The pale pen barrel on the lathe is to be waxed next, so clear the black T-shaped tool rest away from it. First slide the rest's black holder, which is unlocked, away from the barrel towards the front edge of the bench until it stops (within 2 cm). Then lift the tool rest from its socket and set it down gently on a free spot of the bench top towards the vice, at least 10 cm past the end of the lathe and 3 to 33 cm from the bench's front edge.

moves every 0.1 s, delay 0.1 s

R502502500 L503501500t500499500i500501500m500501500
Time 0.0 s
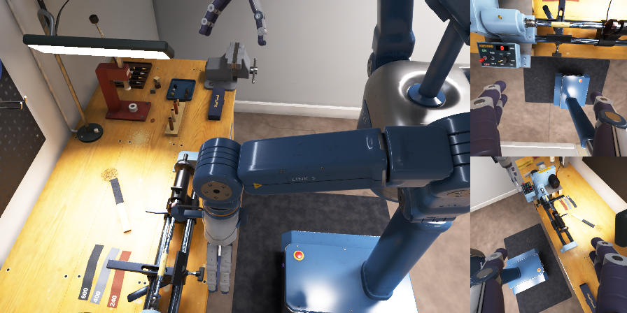C550 R498620442480580443410509543126t500425646i512574647m488574647e596581468 L494662328499600500510500599126t500575645i512426647m488426647e580590322

L503503497499504500500t500495500i500505500m500505500
L502509495498510501500i500505500m500505500
L502515493496518502500t500495500i500505500m500505500
L501519491494525503500t500499500i500501500m500501500
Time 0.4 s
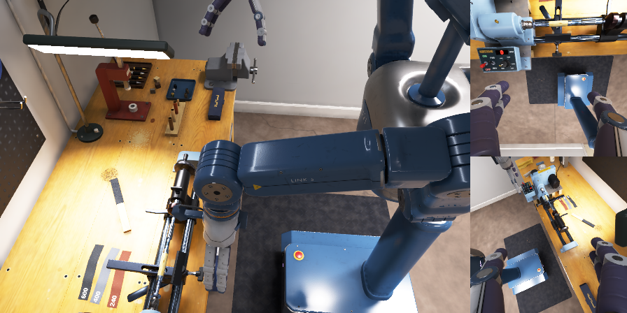C550 R498619442480580443410509543126t500425646i512574647m488574647e596581468 L494664327499600498520502598122t500570646i512431647m488431647e580590322

L500522491493531503500t500493502i500505501m500505501
R503500500 L500524492492534502500t500499500i500500499m500500499
L499524493492537502500t500494501i500506501m500506501
L499523494492538502500t500502499i500499500m500499500
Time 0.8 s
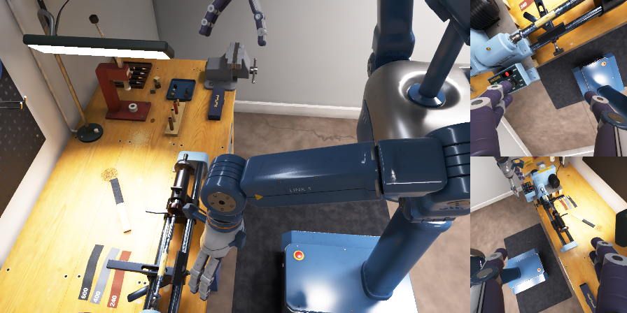C550 R498619442480580443410509543126t500425646i512574647m488574647e596581468 L493673324492599489562513578115t500566647i512434647m488434647e580591320

L499522495491537502500i500499500m500499500
L498521497491538502500
L498519499491538502500
L498518500491538502500
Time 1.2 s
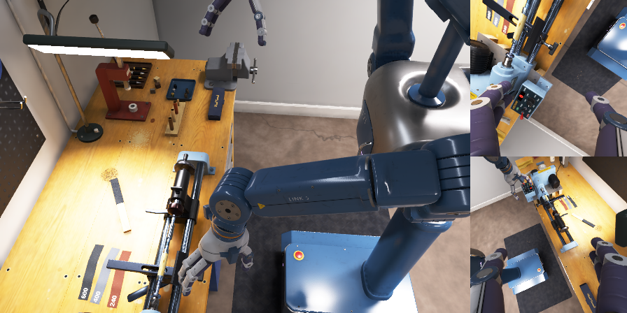C550 R498619442480580443410509543126t500425646i512574647m488574647e596581468 L490682323482597484592522532117t500568646i512434647m488434647e579593317

L497517502491537503500
L497517503491537503500
L497516505490538503500
L497514506490537503500
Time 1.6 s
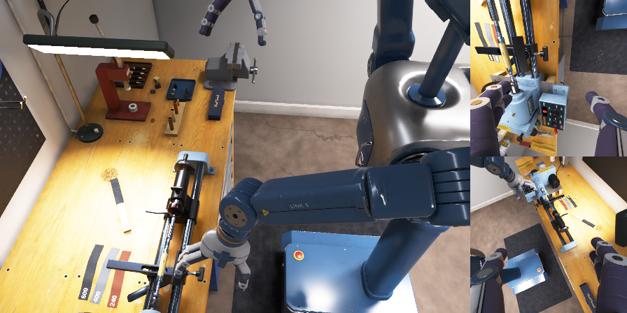C550 R498619442480580443410509543126t500425646i512574647m488574647e596581468 L487689324470594485593526476117t500568646i512434647m488434647e579595314

L495513508490538504500
L495512509490537505500
L495511510489536506500
L494509511489536506500
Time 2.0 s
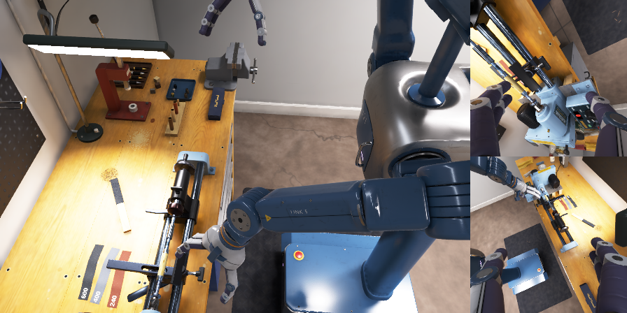C550 R498619443480580443410509543126t500425646i512574647m488574647e596581468 L483694329457590491565524427117t500568646i512434647m488434647e578597311

L493508511489534507500
L493506509490530507500
L495505506491524506500
L496504504493519506500
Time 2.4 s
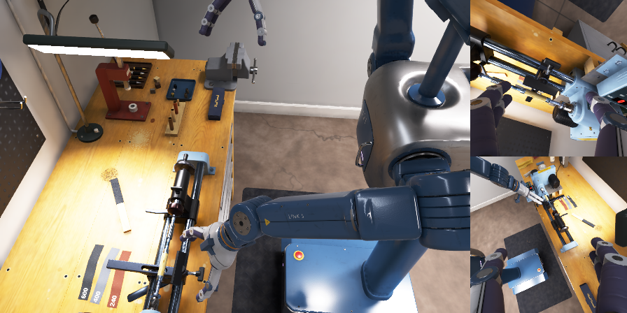C550 R498619443480580443410509543126t500425646i512574647m488574647e596581468 L477696334446584500522514403117t500568646i512434647m488434647e576600309

L498504502495514505500
L500503501497509503500
L503503500498505502500
L505503499
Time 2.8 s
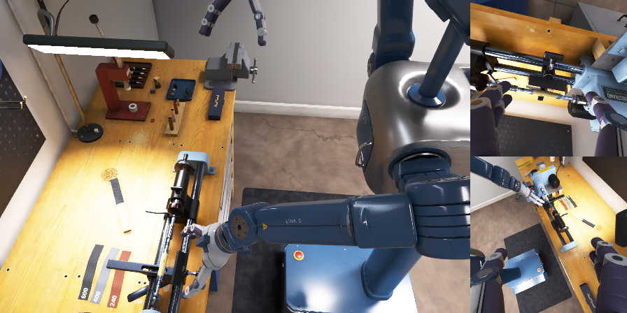C550 R498619442480580443410509543126t500425646i512574647m488574647e596581468 L474696336442581505502508400117t500568646i512434647m488434647e575601308

hold
hold
hold
hold
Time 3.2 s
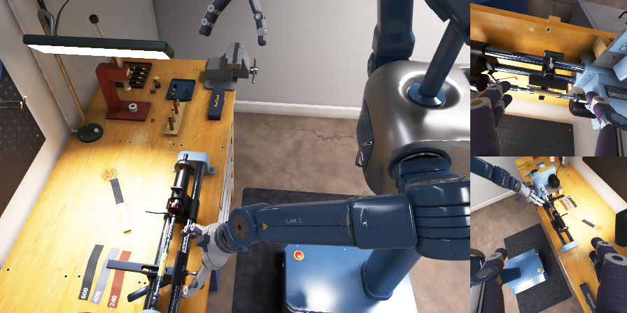C550 R498619442480580443410509543126t500425646i512574647m488574647e596581468 L474696336441581505501508400117t500568646i512434647m488434647e575601308

hold
L507504498
hold
hold
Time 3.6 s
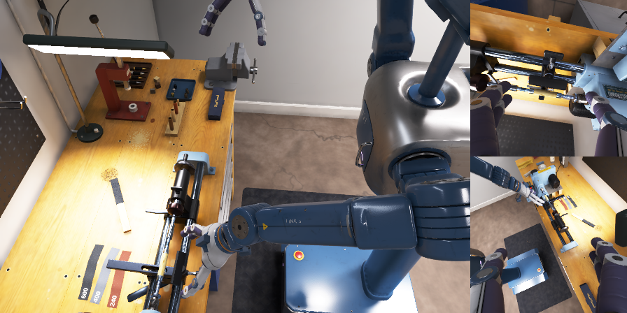C550 R498619443480580443410509543126t500425646i512574647m488574647e596581468 L474696336441581505501508400117t500568646i512434647m488434647e575602307

L506505498t500499500
L500512499t500487500i500511500m500511500
L494520500500500500500
L491523502499500501500i500511500m500511500
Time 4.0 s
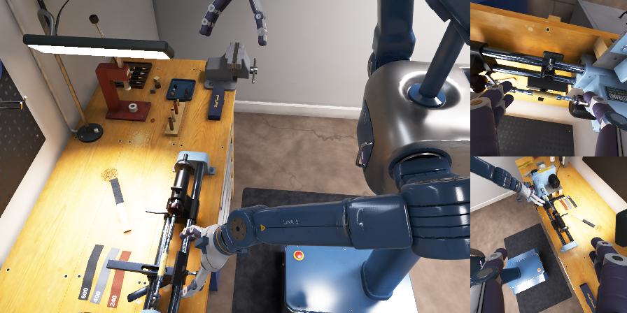C550 R499619442480580443410509543126t500425646i512574647m488574647e596581468 L472698336441581505502508400105t500561646i512439647m488439647e573602308

L492521502t500495500i500511500m500511500
L497516501t500496500i500511500m500511500
L501511500t500496500i500511500m500511500
Lt500494500i500511500m500511500
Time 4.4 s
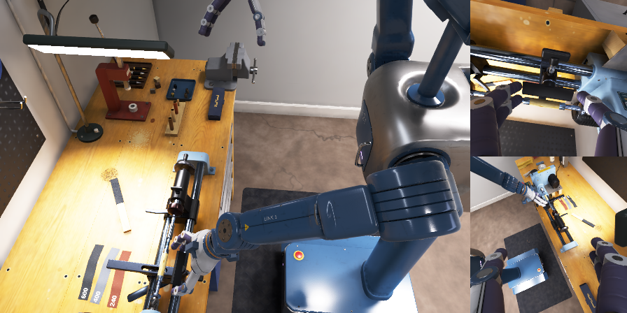C550 R498619443480580443410509543126t500425646i512574647m488574647e596581468 L467704337441580505501507400084t500553646i512452647m488452647e565603314

Lt500492500i500499500m500504500
Lt500491500m500505500
L506505499t500491500
Lt500500499i500505500
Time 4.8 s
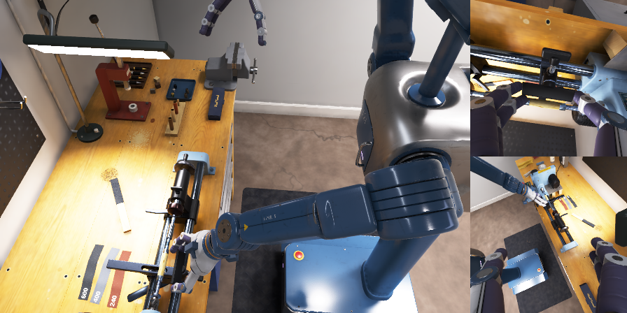C550 R498619443480580443410509543126t500425646i512574647m488574647e596581468 L467704337440580505501507400073t500546646i512452647m488460647e564603315

Lt500492499i500514499m500509498
Lt500483498i500521498m500515497
Lt500480498i500521498m500515497
Lt500476496i500525497m500515497
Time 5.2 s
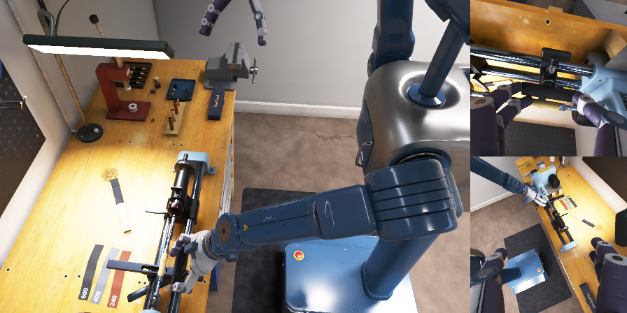C550 R498619443480580443410509543126t500425646i512574647m488574647e596581468 L467705337440580505501507400065t500544646i512453647m488471645e564603315

Lt500475496i500526497
Lt500477496m500506499
Lt500481497i500523498m500500501
Lt500484498i500521498m500497502
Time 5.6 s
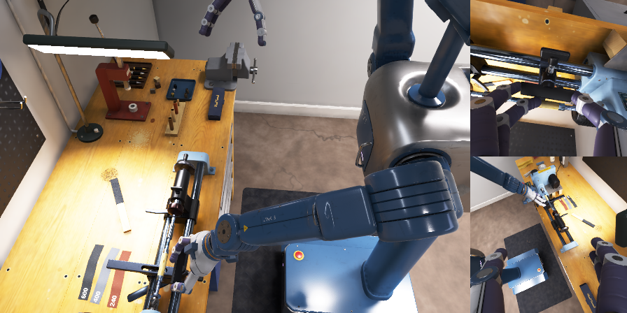C550 R498619442480580443410509543126t500425646i512574647m488574647e596581468 L467705336440580505501507400059t500543645i512453647m488482643e564603314

Lt500486499i500519499m500495502
Lt500488499i500517499m500495501
L510504500t500489499
L513504499i500518499m500497501
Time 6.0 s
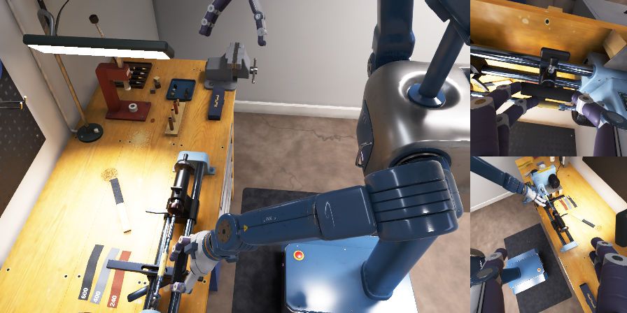C550 R498619442480580443410509543126t500425646i512574647m488574647e596581468 L467705336440580505501507400062t500544646i512453647m488477645e564603314

L518503498t500487498i500520498m500499500
L523503497500499500500t500486498i500521498m500502499
L525503496t500485498
L524502496m500501500
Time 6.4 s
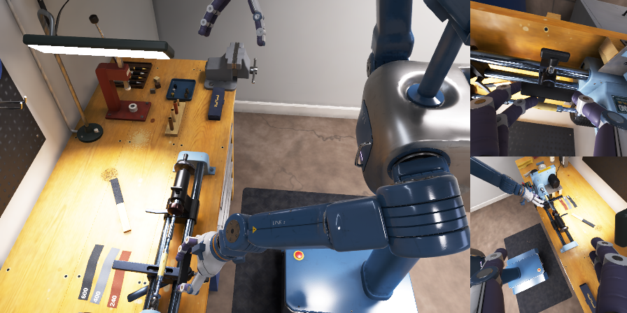C550 R498619442481580443410509543126t500425646i512574647m488574647e596581468 L472705336440580505501507400062t500543645i512453647m488477645e568604310

L522502496i500522498
L519502496
L516502497i500521498m500499500
L513501497t500486498i500519498
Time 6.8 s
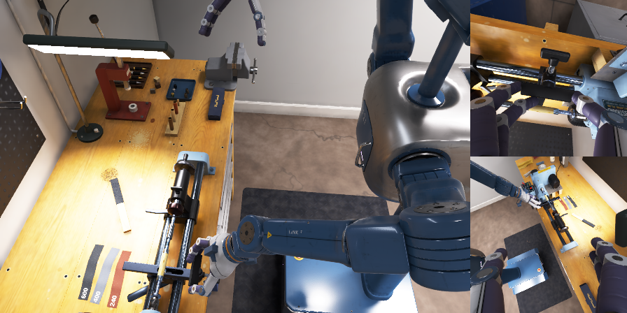C550 R498619442481580443410509543126t500425646i512574647m488574647e596581468 L477705335440580505502507400062t500543645i512453647m488477645e573608302

L511501497i500520498
L509501497
hold
hold
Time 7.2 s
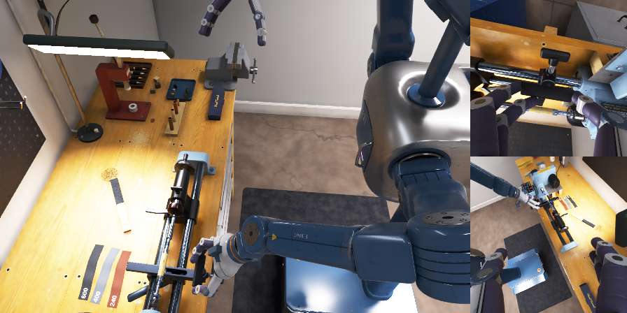C550 R498619442480580443410509543126t500425646i512574647m488574647e596581468 L479705335440580505502507400062t500543645i512453647m488476645e575609299

hold
L506499497
L506496498
L506491497
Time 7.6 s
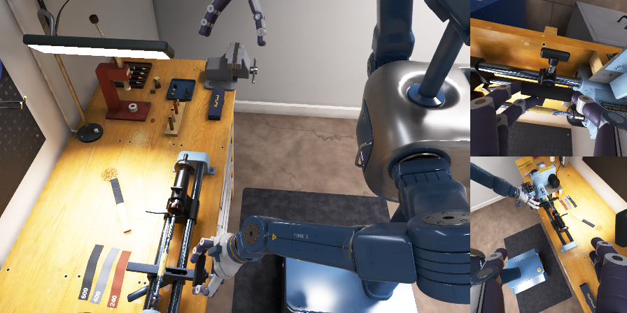C550 R498619442480580443410509543126t500425646i512574647m488574647e596581468 L479704335440580505502507400062t500543645i512453647m488476645e575609299

L506487497
L506485498
L506484498
L506485498
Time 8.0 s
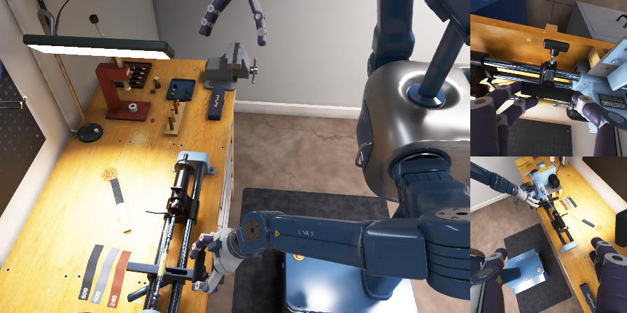C550 R498619442480580443410509543126t500425646i512574647m488574647e596581468 L479699335440580505502507400062t500543645i512453647m488476645e578607299

L507487498
L506493498
L506498497
hold
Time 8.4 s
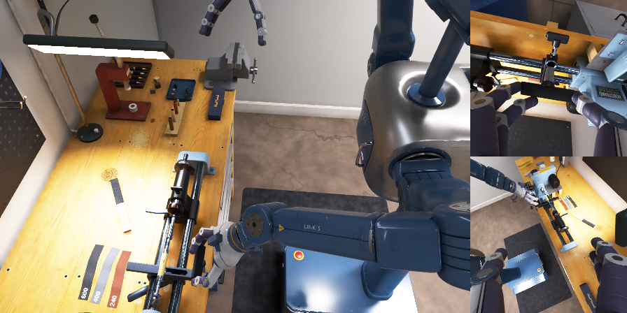C550 R499619443480580443410509543126t500425646i512574647m488574647e596581468 L480693335440580504502507400062t500543645i512452647m488476645e581605300

hold
Rt500505500i500494500m500494500 L506499501501500498500
Rt500512500i500488500m500488500 L505494506502499496500
Ri500489500m500489500 L505490512505497494500
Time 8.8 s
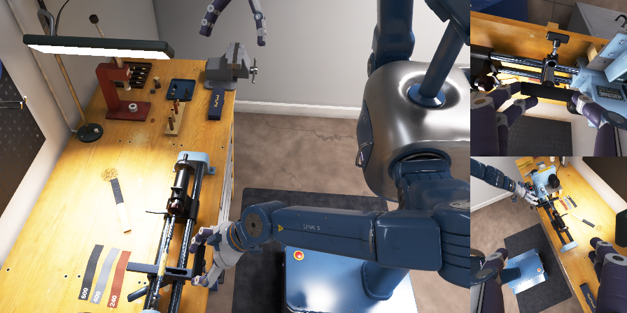C550 R498619442480580443410509543125t500428646i512570647m488570647e596581468 L479692336441581505502508400062t500543645i512452647m488476645e582604301

Rt500510499i500490499m500490499 L505489518508495493500
Rt500507500i500489500m500489500 L504488524511493494500
Rt500506500i500489500m500489500 L504489528514491494500
Rt500506500i500488500m500488500 L504490530516489494500
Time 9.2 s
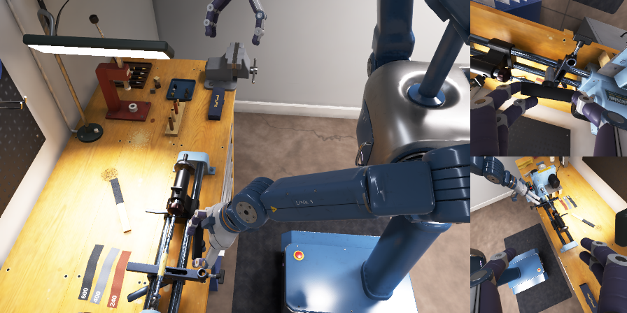C550 R498619443480580443410509543098t500441646i512555647m488555647e596581468 L479687345448585511511519403062t500543645i512452647m488476645e580594315

R502501500t500506500i500489500m500489500 L503491531517488494500
R500506502498498500500t500507500i500489500m500489500 L503493533517488493500
R497512505495495500500t500508500i500488500m500488500 L502494536519487492500
R494519508493492500500t500509500i500488500m500488500 L501495538520486491500
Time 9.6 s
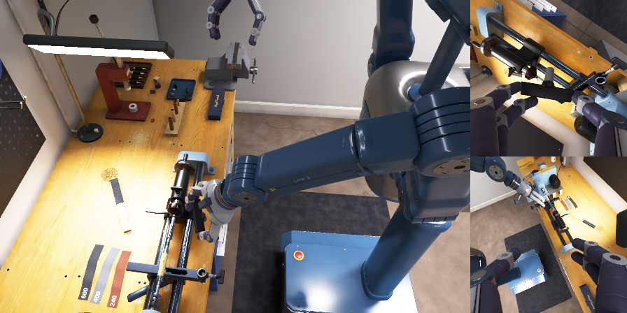C550 R498620443482579441409509541077t500448646i512542647m488542647e595581469 L478683359453586521531539413062t500543645i512452647m488476645e577588330

R491524511491491500500t500509500i500488500m500488500 L501495540522486490500
R489529512489490501500t500509500i500488500m500488500 L501496540523485488500
R489531513488490501500t500509500i500495500m500495500 L501497540523486487500
R490533514488491502500t500512500i500495500m500495500 L501497540524486485500
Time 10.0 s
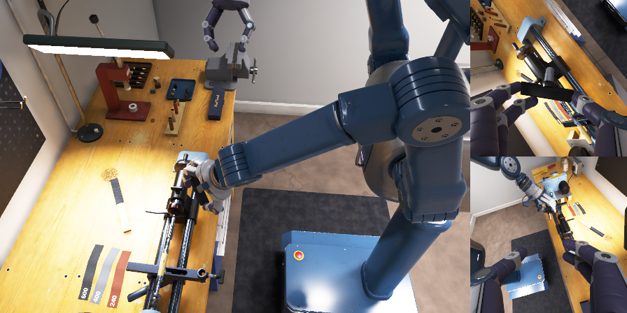C550 R493630447490570429405514527052t500459646i512528647m488528647e587585477 L478681376459584537555554436062t500543645i512452647m488476645e574586343

R490533514488492503500t500512500i500497500m500497500 L502498540524487484500
R491535514487493503500t500502500i500498500m500498500 L502498540524487482500
R492535514487494504500t500506498i500493498m500493498 L501499540524489480500
R493534514488496504500t500505500i500499500m500499500 L501501538522491478500
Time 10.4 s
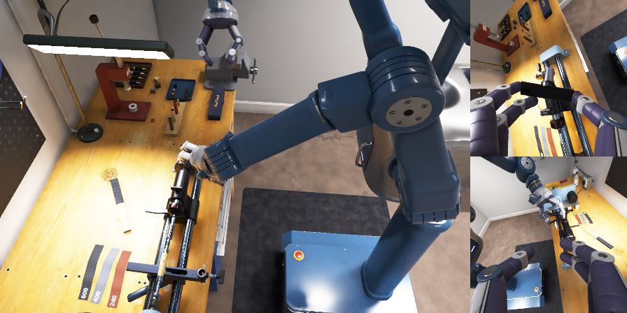C550 R488644452497555417402514513040t500469646i512525647m488525647e575593488 L477680393469577556578554467062t500543645i512452647m488476645e568588353

R494535514488498504500t500508499i500496499m500496499 L502501538522491477500
R494536513488499505500t500512497i500493498m500493498 L502502538521492475500
R495535513489499505500t500501500i500502500m500502500 L501502538520495475500
R495536512490500505500t500497501i500504501m500504501 L501504538519496474500
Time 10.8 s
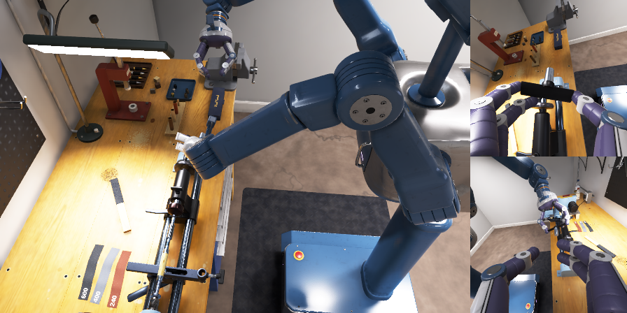C550 R485658458497539408401509507023t500479644i512519645m488519645e566603497 L477681410485566573595531491062t500543645i512452647m488476645e558594360

R495537510490501505500t500495502 L502505538518497473500
R495533507492502505500 L502506535515499475500
R496529503494503505500 L503506533512500479500
R496522499496503504500 L504505529507501487500
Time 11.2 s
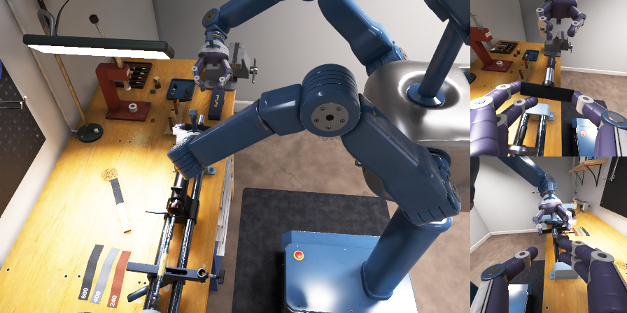C550 R481672461494526404400503507032t500475646i512524647m488524647e559614502 L476683426504551586600497498062t500543645i512452647m488476645e547605367

R496516495497502502500 L504504526504500494500
R498509493 L504503520
R499505494 L504503514501500500500
R500501496 L503501507
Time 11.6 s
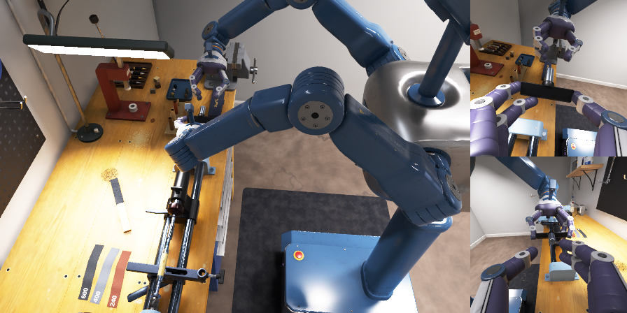C550 R479678459492522403400500508033t500475646i512524647m488524647e554619501 L476684436508546588599488497062t500543645i512452647m488476645e544611374

Lt500487499
hold
R503500501
hold
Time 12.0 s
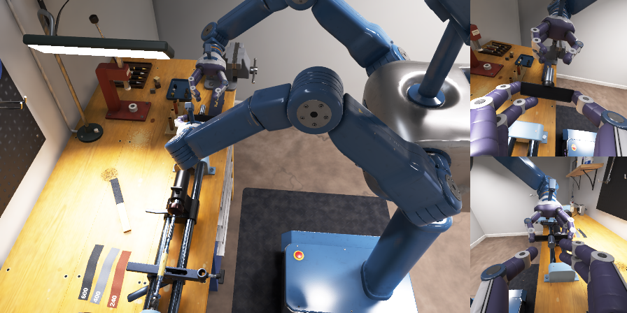C550 R479678458492523403400500508033t500475646i512524647m488524647e554619500 L476685437508546588599488497062t500543645i512452647m488476645e544612375

hold
R503500501
R504500501 L503499500
hold
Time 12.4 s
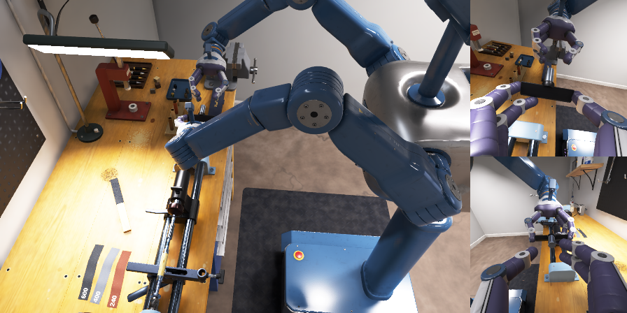C550 R479679458492523403400500508033t500475646i512524647m488524647e554619500 L476685437508546588599488497062t500543645i512452647m488476645e544612375

hold
hold
R499504491497501501500t500505500i500495500m500495500
R497507482495501501500
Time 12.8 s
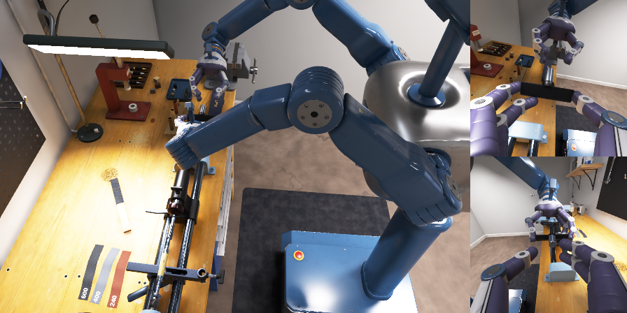C550 R479678458492522403400500509033t500475646i512524647m488524647e554619501 L476685437508546588599488497062t500543645i512452647m488476645e544612375

R497508478t500505500i500495500m500495500
R498506479498500500500t500505500i500495500m500495500
R500504484t500505500i500495500m500495500
R502503490t500505500i500495500m500495500
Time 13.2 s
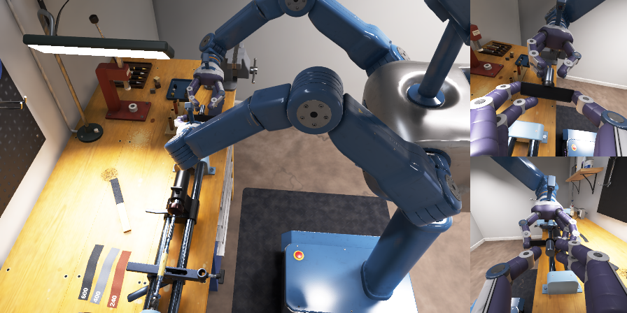C550 R477681449492517402400500508020t500481646i512518647m488518647e550620495 L476685437508546588599488497062t500543645i512452647m488476645e544612375

R503501496t500505500i500495500m500495500
Rt500505500i500495500m500495500
Rt500505500i500495500m500495500
Rt500505500i500495500m500495500
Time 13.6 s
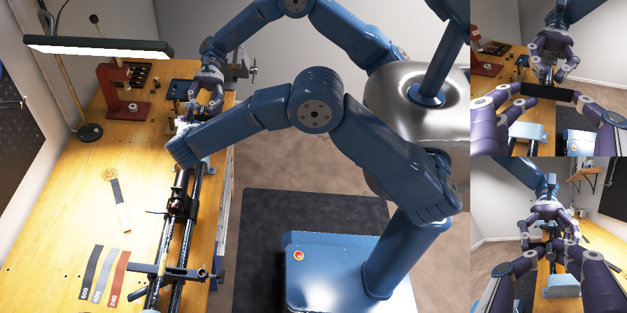C550 R477682448492517402400500509009t500487646i512513647m488512647e549620493 L476685437508546588599488497062t500543645i512452647m488476645e544612375

Rt500501500i500499500m500499500
Rt500505497i500496498m500497498
Rt500509496i500493497m500494497
Rt500511494i500491496m500492496
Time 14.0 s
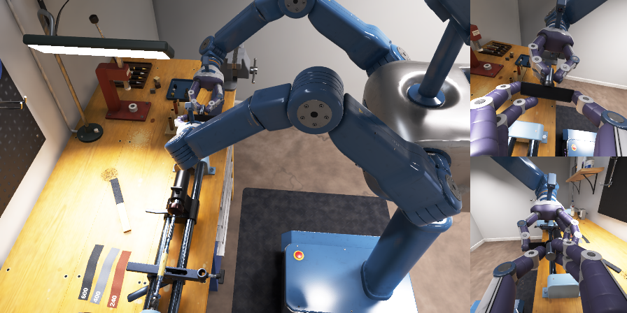C550 R477682448491517402400500509006t500488646i512511647m488511647e550620493 L476685437508546588599488497062t500543645i512452647m488476645e544612375

hold
Rt500511495m500492497
hold
hold
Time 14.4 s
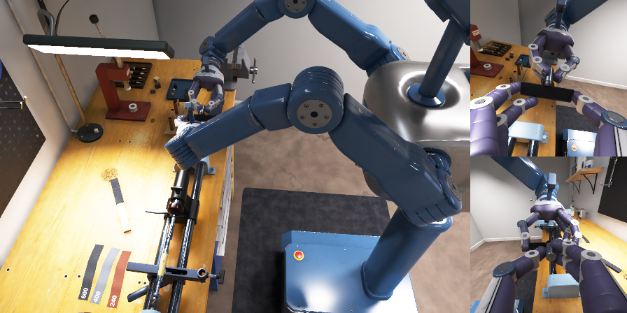C550 R477682448491517402400500509004t500489645i512510646m488510646e550620493 L476685437508546588599488497062t500543645i512452647m488476645e544612375

Lt500493500i500511500
Lt500501500i500500501
Lt500502500i500498500m500498500
Lt500504500i500496500m500495500
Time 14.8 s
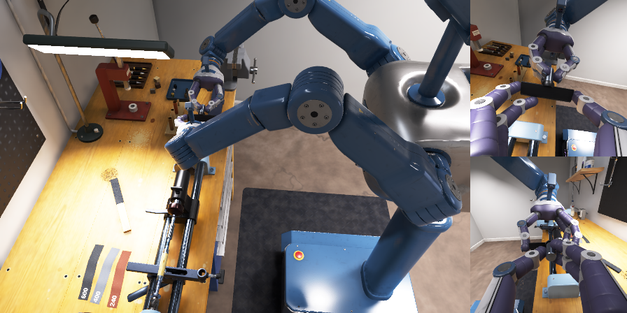C550 R477682448491517402400500509004t500489645i512510646m488510646e550620493 L476685437508546588599488497064t500544645i512451647m488476645e544612375

Lt500510500i500490499m500483501
R502500500 Lt500514500i500486500m500472502
Lt500509500i500492500m500475502
Li500500499
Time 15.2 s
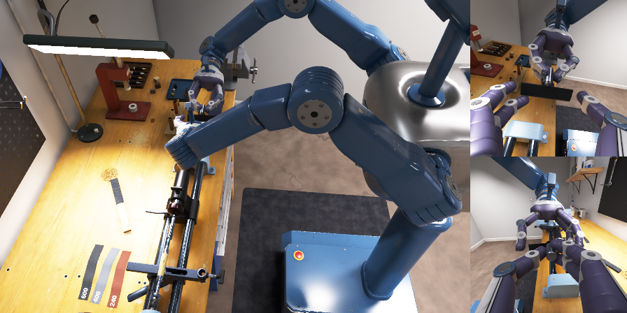C550 R477682448491517402400500509004t500490645i512511646m488510646e549620493 L476684437508546588599488497091t500556646i512440647m488456647e544612375

Li500506500m500493500
Lt500499500i500505500
R503500504 L504499498
R505500509501501498500 L505496495
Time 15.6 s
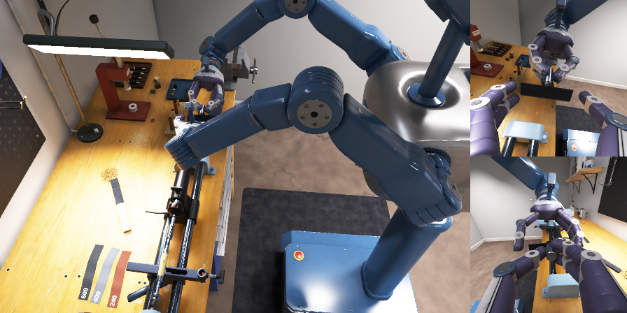C550 R477682448492517402400500509004t500490645i512511646m488510646e549620493 L476684437508546588599488497095t500556646i512444647m488446647e544612375

R506501514502502493500 L506492490
R507502516503504485500 L507489485
R507504518505506476500 L508486481
R507506519507508470500 L508485478
